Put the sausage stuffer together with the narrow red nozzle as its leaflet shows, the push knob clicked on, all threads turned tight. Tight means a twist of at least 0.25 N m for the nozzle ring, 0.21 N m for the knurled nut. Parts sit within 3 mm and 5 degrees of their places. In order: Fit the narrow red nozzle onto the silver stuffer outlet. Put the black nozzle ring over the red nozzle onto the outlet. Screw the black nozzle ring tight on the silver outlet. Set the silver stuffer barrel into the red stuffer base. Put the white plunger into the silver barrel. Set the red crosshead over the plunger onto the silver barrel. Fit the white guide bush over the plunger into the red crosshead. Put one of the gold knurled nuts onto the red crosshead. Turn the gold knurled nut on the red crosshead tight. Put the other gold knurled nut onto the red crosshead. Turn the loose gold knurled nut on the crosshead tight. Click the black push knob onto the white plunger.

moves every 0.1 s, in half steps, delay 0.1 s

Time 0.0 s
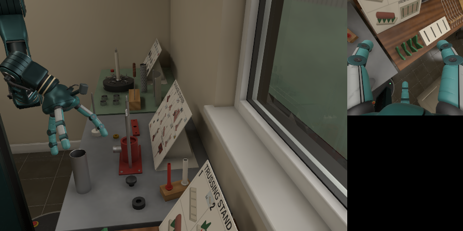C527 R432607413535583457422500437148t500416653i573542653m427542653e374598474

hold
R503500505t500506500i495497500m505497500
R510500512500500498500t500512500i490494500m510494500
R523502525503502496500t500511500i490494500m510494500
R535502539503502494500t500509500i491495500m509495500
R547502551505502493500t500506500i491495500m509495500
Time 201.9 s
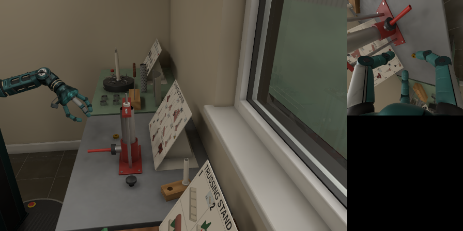C527 R400650539559581499446540575056t500464653i531518653m468518653e294615535

R530570566489472506500
R543568561491474505500
R551566554493476505500
R551562548496476501500
R550554539497478499500
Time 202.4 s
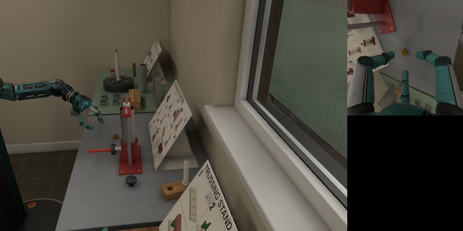C527 R409668555554584505429543556056t500464653i531518653m468518653e304616537

R542542529499484498500
R528528520502488499500
R514516510
R505506502
R502500499
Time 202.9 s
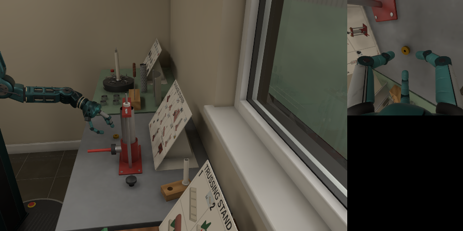C527 R417677561554584511423543548056t500464653i531518653m468518653e314616541

hold
hold
R500500500
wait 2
R503502501499500503500t500506500i495497500m505497500
R507502502498500507500
R513506502497500516500m505497500
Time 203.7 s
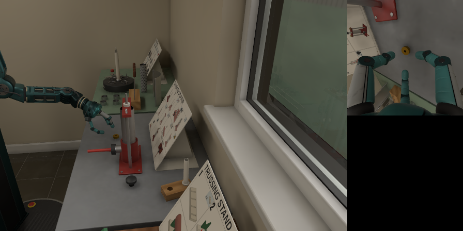C527 R417677561553584511423543548054t500465653i531518653m469518653e314616541

R515510501494500524500t500505498i494497498m506497498
R520512503494500530500t500501500i499499500m501499500
R524514506493500534500
R525514506492500537500t500498501
R525514506492500537500t500499500
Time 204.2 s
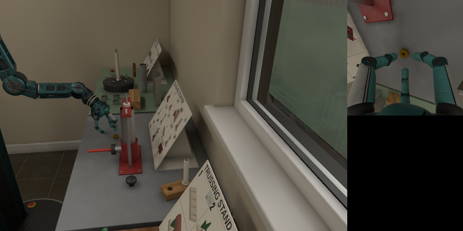C527 R422680562531595506415525546042t500471653i525515653m475515653e326614545

R525514504494500536500
R523516505494500532500
R518522504494500525500
R512528504496500518500
R507530502498500511500
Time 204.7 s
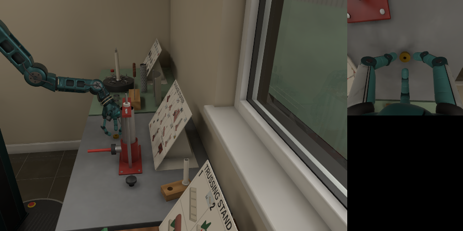C527 R426685563506600501411505545043t500470652i526515653m474515653e348606552

R502528499
R500520500501500502500
R500512500
hold
hold
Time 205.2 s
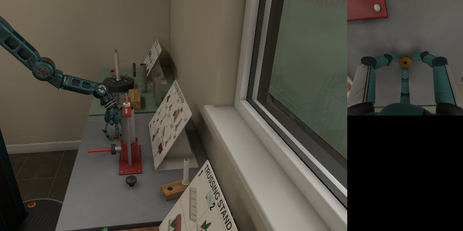C527 R427691563500600500411500545043t500470652i526515653m474515653e356601554

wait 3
Rt500505500i495497500m505497500
R500498500
Rt500505500i495497500m505497500
Rt500505500i495497500m505497500
Rt500505500i495497500m505497500
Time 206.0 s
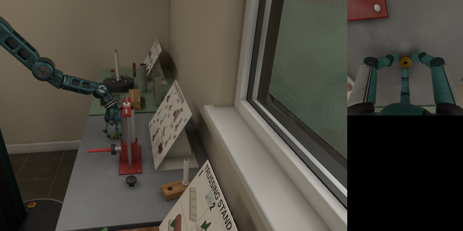C527 R427691563500600500411500545033t500475652i521512653m479512653e356601554

Rt500505500i495497500m505497500
Rt500503500i499500499m501500499
Rt500505498i492495496m508496496
Rt500509495i486492492m514492492
Rt500513493i481489490m519489490
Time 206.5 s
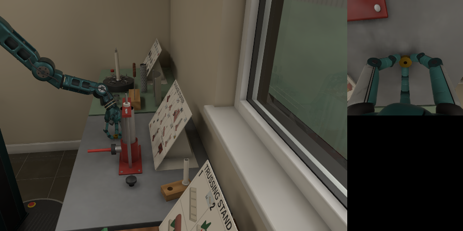C527 R427691563500600500411500545026t500479653i519511653m481511653e356601554

R500498500m518490491
R500492500t500512495
R499486498i483490491
R501474497501500496500
R502462495501500491500
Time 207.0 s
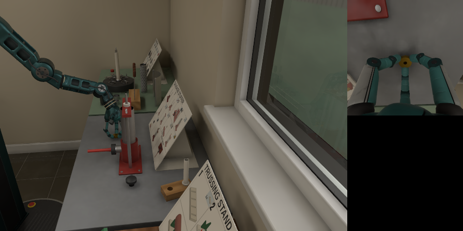C527 R427690563500600500411500545024t500480652i518510652m482510652e355602554

R504446492503498484500
R506436487504498475500
R507424483505496466500
R510416480505496460500
R511408477503496456500
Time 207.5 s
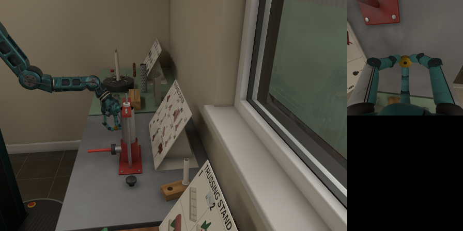C527 R428678561514599502411512545024t500480652i518510652m482510652e341610549

R515404476503496454500
R517402475500496460500
R517402477499496467500
R519402476498496475500
R520404474497496484500
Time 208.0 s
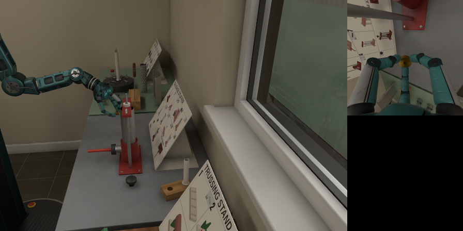C527 R433650555551586506420544541024t500480652i518510652m482510652e326614543

R522404473493496492500
R522404473492496496500
R523406470493496498500
R526410465492496503500
R528418465491494510500
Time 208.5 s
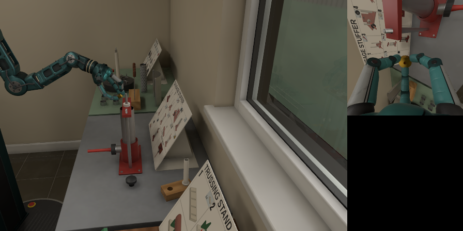C527 R438628549557582504423552537024t500480652i518510652m482510652e332613543

R528428465492494518500
R528448466492494531500
R528464471493496541500
R527482473495496546500
R524494477498496547500
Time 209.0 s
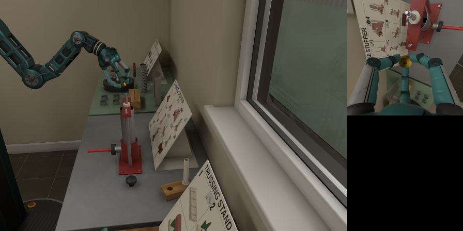C527 R445610539539592500412538529024t500480652i518510652m482510652e354603542

R519504481499496545500
R515506482499496539500
R510506488499498528500
R506504494500500517500
R503504497501500508500
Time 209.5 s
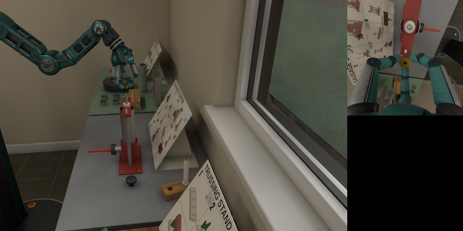C527 R449611534504600499403504525024t500480652i518510652m482510652e373588539

hold
hold
hold
hold
R500506500
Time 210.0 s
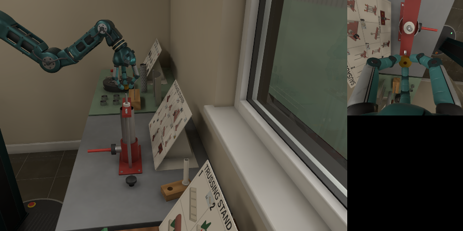C527 R449611534500600500403500525024t500480652i518510652m482510652e375586539

R498514501
R498524501497500499500
R500530500
R500530500
R499528498
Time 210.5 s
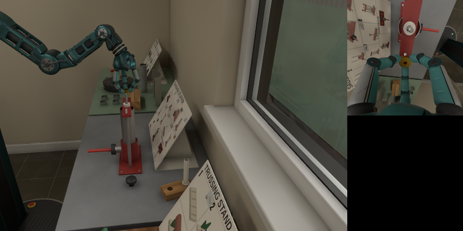C527 R449616534501600498403501525024t500480652i518510652m482510652e373588539

R499526498
R500522500
R500514500
R500508500
R500504500
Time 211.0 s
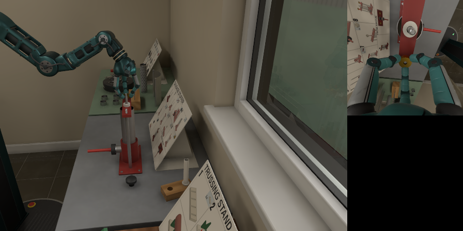C527 R449622533501600498403501525024t500480652i518510652m482510652e371590539

hold
hold
R500502500500546500500
R500502500502592499500
R500502500500612500500
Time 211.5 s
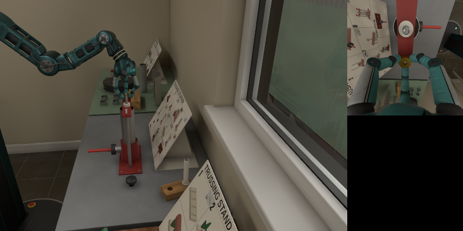C527 R449622533501600499411501545024t500480652i518510652m482510652e371590540

R500502500499602498500
R500502500499566498500
hold
hold
hold
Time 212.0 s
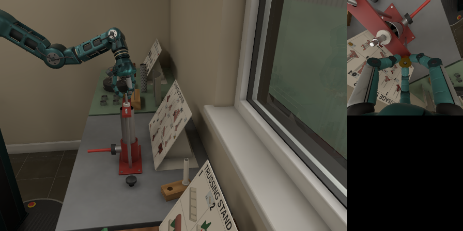C527 R449622533501600499451502587024t500480652i518510652m482510652e377583545

Rt500506497i491495496m509495496
Rt500499500i499500500m501500500
Ri501500500m499500500
Rt500499500i501501500m499501500
Rt500498500i502501500m498501500
Rt500497500i502501500m498501500
Rt500492500i507504500m492504500
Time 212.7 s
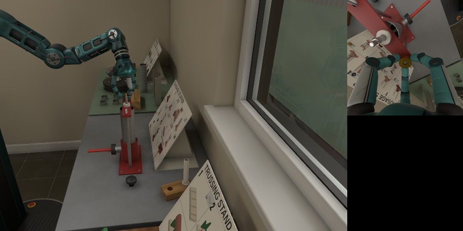C527 R449622533501600499451502587029t500477652i520512653m480512653e377583545

Rt500490500i509505500m491505500
hold
Rt500495500i505503500
hold
hold
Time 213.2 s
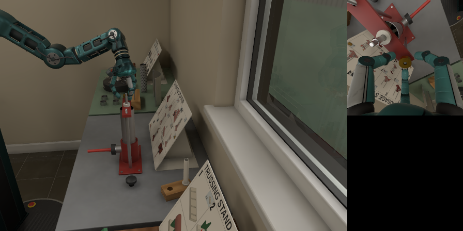C527 R449622533501600499451502587050t500467652i529517653m471517653e377583545

R497498503500496500500
R493498511501488502500
R489498517501484502500
R487496517500482500500
R479498512502484499500
R469498503
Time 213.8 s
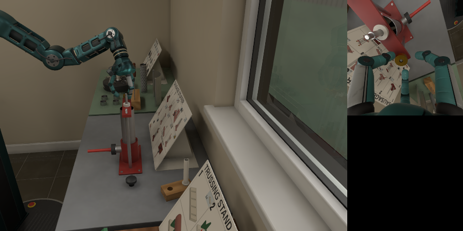C527 R448622536500600499444501583052t500466652i530517653m471517653e375586545

R461500503
R460500514t500506499
R469502537t500507499
R486502562t500508499
R520500563t500508499
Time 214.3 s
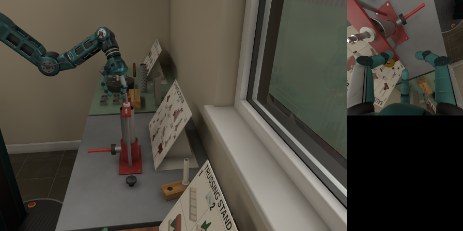C527 R439622538501600500439501580054t500462653i530517653m471517653e369592546

R561500540t500504499
R570502499t500499500
R543500461t500497501
R508498444t500496501
R483498451t500498500
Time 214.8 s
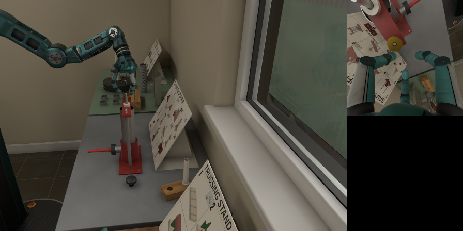C527 R449622546500600499439500579050t500469652i530517653m471517653e376584549

R470498468
R460500482
R458502500
R459502515t500505499
R469500537t500507499
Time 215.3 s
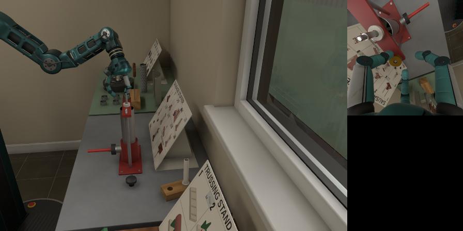C527 R443622536501600500439501579055t500461653i530517653m471517653e371590545

R484500563t500508499
R518500563t500508498
R563500545
R569502503t500499500
R544502463t500497501
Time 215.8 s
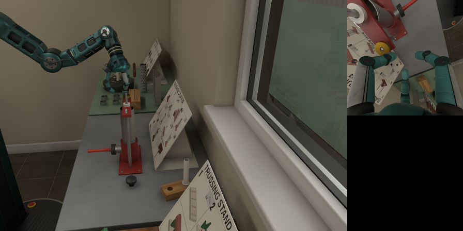C527 R443622547501600500439501579049t500469652i530517653m471517653e372588550

R508500446
R483498451
R468496469t500499500
R460500482
R458502500t500503499
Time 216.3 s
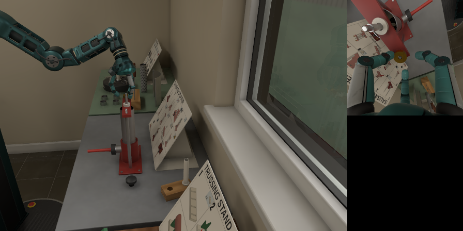C527 R447622537501600500439500579053t500463653i530517653m471517653e374587545

R459502517t500505499
R467502537t500507499
R484500561t500508499
R518500563t500508499
R563500545t500505499
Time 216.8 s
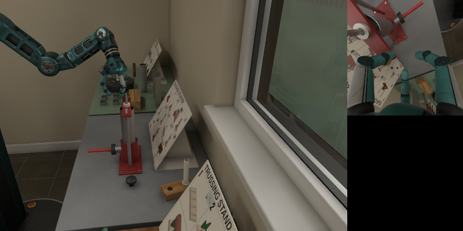C527 R438622541501600500440501580052t500465653i530517653m471517653e368592548

R569502503t500499500
R544500463t500497500
R508500444
R483498451
R477498472
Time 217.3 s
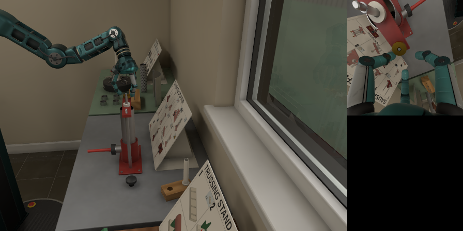C527 R449622541500600500439500579051t500466652i530517653m471517653e375584547

R483500489
hold
Rt500504500
hold
Rt500505499
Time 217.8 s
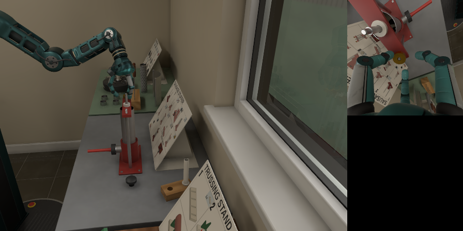C527 R447622537501600500439501579054t500463653i530517653m471517653e374587545

Rt500505499
hold
Rt500505499
R487500500t500506498
R471500497
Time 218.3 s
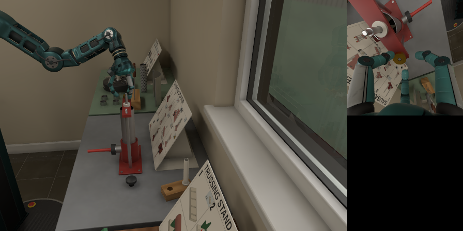C527 R447622537501600500439501579053t500464653i530517653m471517653e374587545

R460502501t500507498
R457500517
R466500542t500508498
R483500566t500508498
R518500563
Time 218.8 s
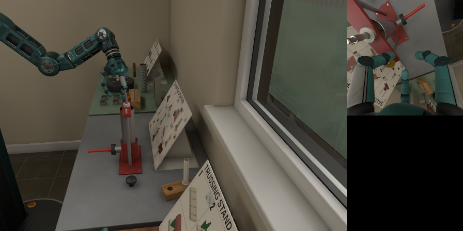C527 R439622538501600500440501580051t500466652i530517653m471517653e369592546

R558502537t500499500
R567502497t500496501
R543500461t500495502
R508498446
R483498453
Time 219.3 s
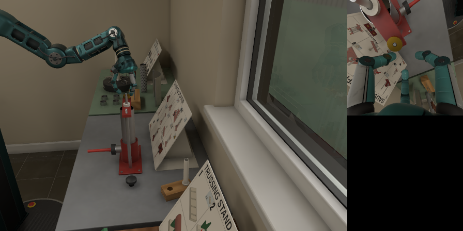C527 R449622544500600500439500579050t500468652i530517653m471517653e375584549

R470498470t500499500
R460500483
R457502498t500503499
R457502515t500506499
R467502539t500507498
